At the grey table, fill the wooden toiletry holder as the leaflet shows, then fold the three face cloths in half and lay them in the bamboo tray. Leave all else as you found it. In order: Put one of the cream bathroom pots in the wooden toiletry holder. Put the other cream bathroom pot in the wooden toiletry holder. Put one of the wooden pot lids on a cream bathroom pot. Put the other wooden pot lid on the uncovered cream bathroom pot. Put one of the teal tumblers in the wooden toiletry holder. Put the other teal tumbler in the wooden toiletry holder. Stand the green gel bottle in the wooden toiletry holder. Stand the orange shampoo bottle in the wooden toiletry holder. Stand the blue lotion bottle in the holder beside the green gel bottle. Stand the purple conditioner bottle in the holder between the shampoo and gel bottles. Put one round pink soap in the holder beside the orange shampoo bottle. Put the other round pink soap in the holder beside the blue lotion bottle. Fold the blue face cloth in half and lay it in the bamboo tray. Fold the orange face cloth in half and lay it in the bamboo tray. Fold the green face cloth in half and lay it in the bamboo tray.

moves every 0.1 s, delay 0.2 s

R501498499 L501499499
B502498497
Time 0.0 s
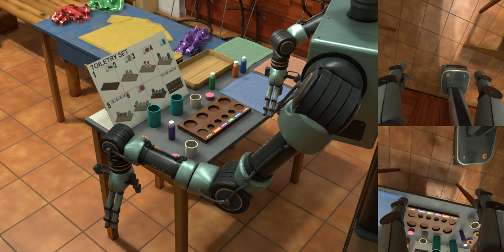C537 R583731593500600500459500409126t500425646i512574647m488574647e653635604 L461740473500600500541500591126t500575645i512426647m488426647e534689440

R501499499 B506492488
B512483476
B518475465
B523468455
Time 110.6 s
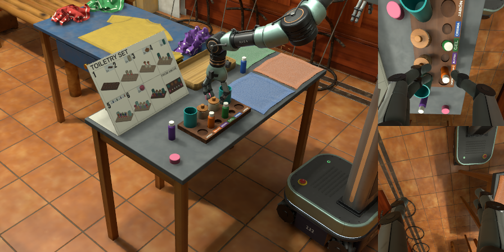C537 R723730789500600500426500432126t500425646i512574647m488574647e791636771 L534748631500600500574500433037t500528646i512474647m488473647e595658590

L513499533
L513499533
L513499533
L514499535
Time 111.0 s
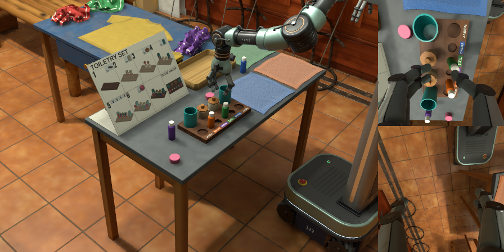C537 R723730789500600500426500432126t500425646i512574647m488574647e791636771 L539748643500600500574500433037t500528646i512474647m488473647e598667595

L514499535
L515499536
L514500536
L514500536
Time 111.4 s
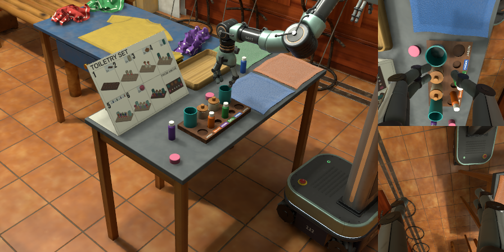C537 R723730789500600500426500432126t500425646i512574647m488574647e791636771 L545748659500600500574500433037t500528646i512473647m488473647e602678606

L515499536
L515499536
L514499537
L514499536
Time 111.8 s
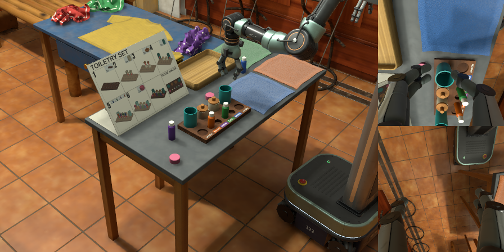C537 R723731789500600500426500432126t500425646i512574647m488574647e791636771 L551748675500600500574500433037t500528646i512473647m488473647e607688620

L514499536
L514500536
L514500535
L514499534
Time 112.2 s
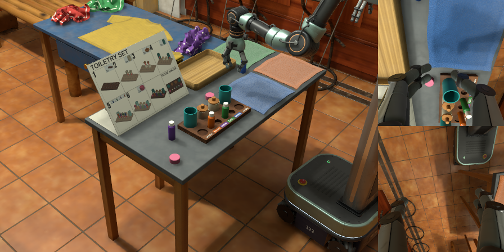C537 R723731789500600500426500432126t500425646i512574647m488574647e791636771 L557748691500600500574500433037t500528646i512473647m488473647e613693636

L513499534
L512499533
L513500531
L513499531
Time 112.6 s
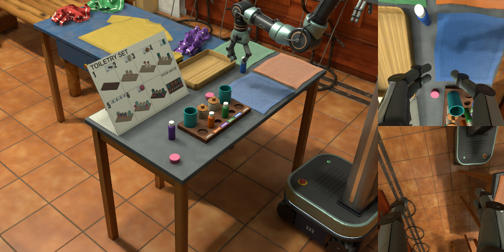C537 R723731789500600500426500432126t500425646i512574647m488574647e791636771 L563748708500600500574500433037t500528646i512473647m488473647e618694651

L512499531
L511499529
L510500527
L510502526
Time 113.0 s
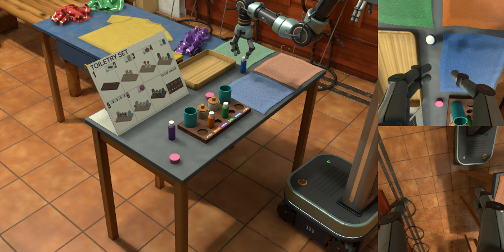C537 R723731789500600500426500432126t500425646i512574647m488574647e791636771 L568748721500600500574500433037t500528646i512473647m488473647e622693663

L509508521
L506514515
L503518508
L501520501
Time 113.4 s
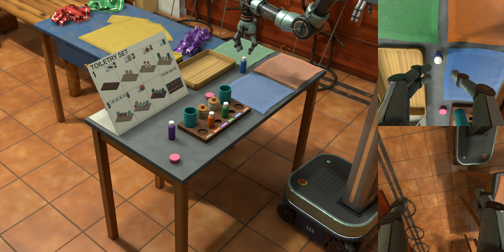C537 R723731789500600500426500432126t500425646i512574647m488574647e791636771 L572750732500600500574500433037t500528646i512473647m488473647e624690672

L500520499
L500518498
L500514498
L500513498
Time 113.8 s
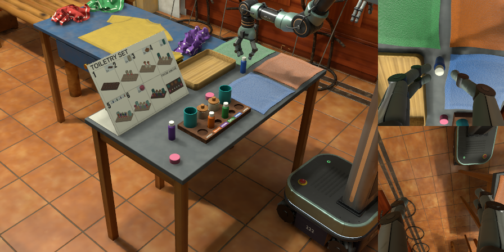C537 R723731789500600500426500432126t500425646i512574647m488574647e791636771 L572760733500600500574500433037t500528646i512473647m488473647e623689673

L500510499
L500507499
L500504499
hold
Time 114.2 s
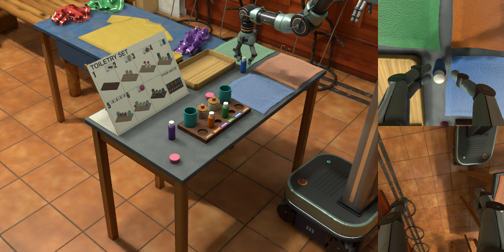C537 R723731789500600500426500432126t500425646i512574647m488574647e791636771 L572765733500600500574500433037t500528646i512473647m488473647e622689673

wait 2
L500499498
hold
L499499498
hold
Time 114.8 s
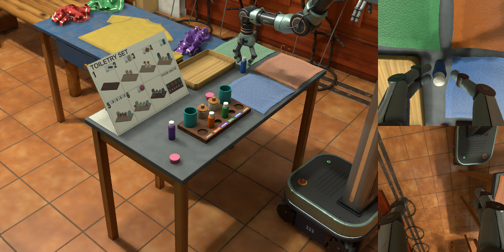C537 R723731789500600500426500432126t500425646i512574647m488574647e791636771 L572765733500600500574500433037t500528646i512473647m488473647e622689673

L500500498
hold
L500499498
Lt500496500i500505500m500504500
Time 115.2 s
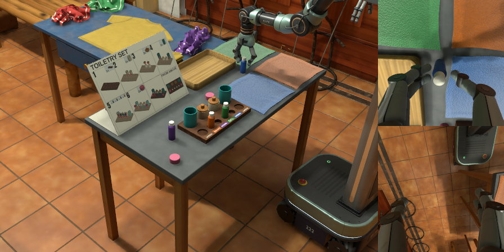C537 R723731789500600500426500432126t500425646i512574647m488574647e791636771 L572766733500600500574500433037t500528646i512473647m488473647e622689673

Lt500488500i500513500m500512500
Lt500488500m500512500
Lt500498499i500502499m500502499
Lt500496498i500504498m500502499
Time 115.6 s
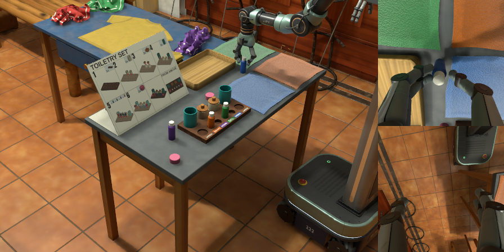C537 R723731789500600500426500432126t500425646i512574647m488574647e791636771 L572766733500600500574500433021t500520646i512481648m488481647e622689673

Lt500492497i500506497m500504498
Lt500495499i500504499m500503499
L500499499t500495499i500505499m500504499
Lt500495498i500505498
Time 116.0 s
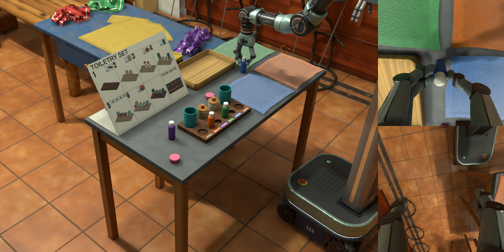C537 R723731789500600500426500432126t500425646i512574647m488574647e791636771 L572766733500600500574500433020t500519645i512481647m488481646e622689673

Lt500494498i500507498m500505499
hold
hold
hold
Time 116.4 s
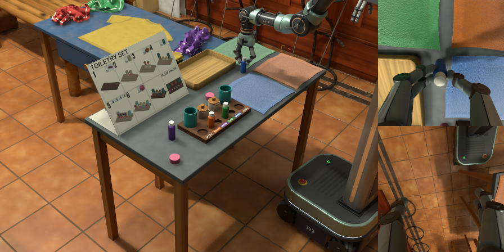C537 R723731789500600500426500432126t500425646i512574647m488574647e791636771 L572766733500600500574500433020t500519645i512482646m488482646e622689673

L500493499
L500486499
L500482498
L500480497
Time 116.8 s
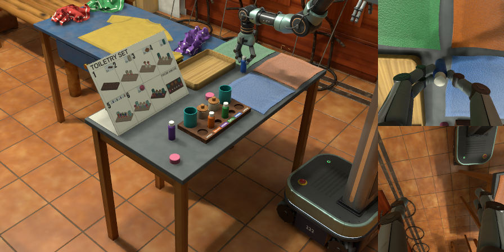C537 R723731789500600500426500432126t500425646i512574647m488574647e791636771 L572763733500600500574500433020t500519645i512482647m488482646e622689673

L500479495
L500479490
L499483482
L498487476
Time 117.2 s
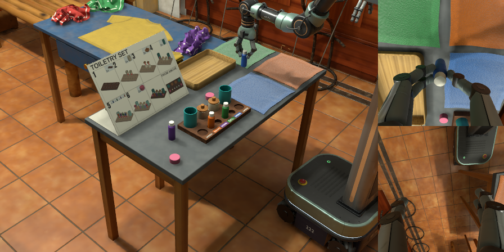C537 R723731789500600500426500432126t500425646i512574647m488574647e791636771 L572754731500600500574500433020t500519645i512482647m488482646e624691670

L498493471
L497497468t500492497m500506498
L497499467t500491497i500507498m500507498
L497499465t500494498i500506498m500505498
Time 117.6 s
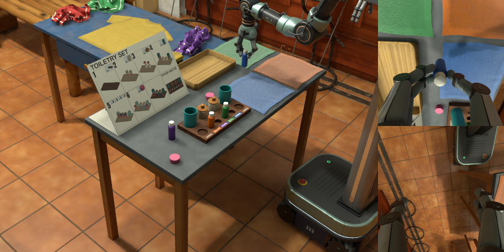C537 R723731789500600500426500432126t500425646i512574647m488574647e791636771 L571751718500600500574500433020t500519645i512482647m488482646e625694660

L498499464
L498499463
L497499461
L497499461
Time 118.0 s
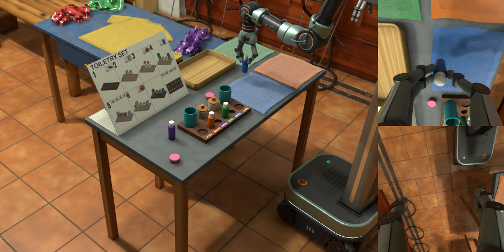C537 R723731789500600500426500432126t500425646i512574647m488574647e791636771 L570751704500600500574500433020t500519645i512482646m488482646e624697646

L497500461
L497500461
L497499462
L497499461
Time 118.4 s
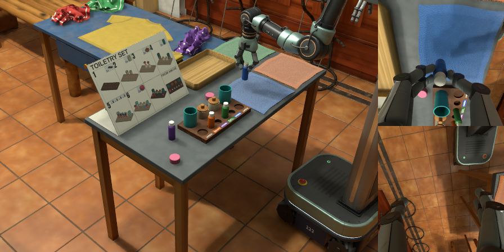C537 R723731789500600500426500432126t500425646i512574647m488574647e791636771 L569751686500600500574500433020t500519645i512482646m488482646e622695628

L498499462
L497499462
L495499462
L493499464
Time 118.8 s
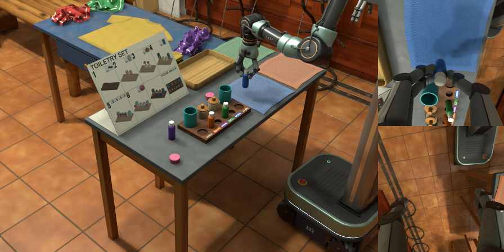C537 R723731789500600500426500432126t500425646i512574647m488574647e791636771 L567750670500600500574500433020t500519645i512482646m488482646e617688609

L490500465
L488499467
L485499470
L483499473
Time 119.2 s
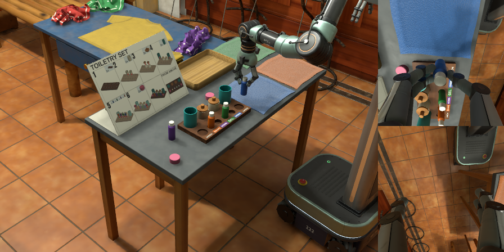C537 R723730789500600500426500432126t500425646i512574647m488574647e791636771 L563750657500600500574500433020t500519645i512482646m488482646e610675594

L482499475
L483500477
L484502479
L486505482
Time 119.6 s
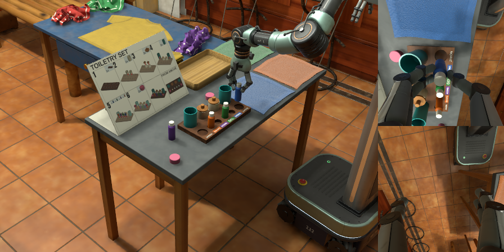C537 R723730789500600500426500432126t500425646i512574647m488574647e791636771 L555751645500600500574500433020t500519645i512482646m488482646e603665588

L491511488
L497516494
L500516498
L500513499
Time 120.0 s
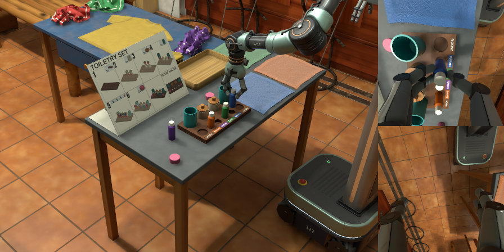C537 R723730789500600500426500432126t500425646i512574647m488574647e791636771 L551755641500600500574500433020t500519645i512482646m488482646e603666589

L501507500
L501502500
hold
hold
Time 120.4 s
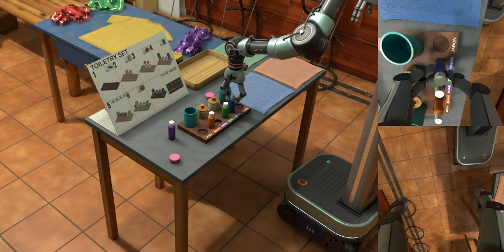C537 R723730789500600500426500432126t500425646i512574647m488574647e791636771 L551759641500600500574500433020t500519645i512482646m488482646e605670591

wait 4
L501499500
hold
Li500505499
hold
hold
L500500499
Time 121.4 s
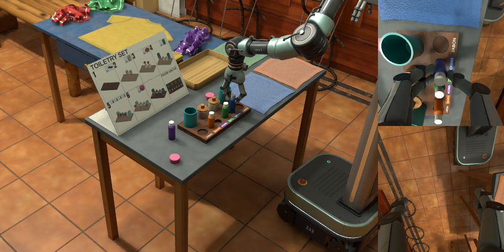C537 R723730789500600500426500432126t500425646i512574647m488574647e791636771 L551759641500600500574500433020t500519645i512482647m488482646e605670591

L500501499
L500502499
hold
L501501499
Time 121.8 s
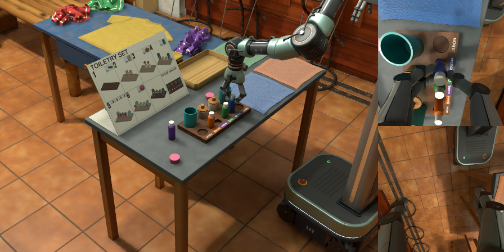C537 R723730789500600500426500432126t500425646i512574647m488574647e791636771 L551760641500600500574500433020t500519645i512482647m488482646e605670592

L501501499
L501502500
L500502500
hold
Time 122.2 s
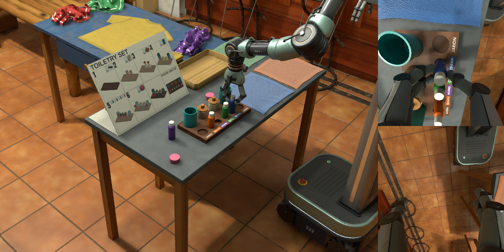C537 R723730789500600500426500432126t500425646i512574647m488574647e791636771 L551761641500600500574500433020t500519645i512482647m488482646e606671592

L501501499
L501502499
L501503499
L500502500
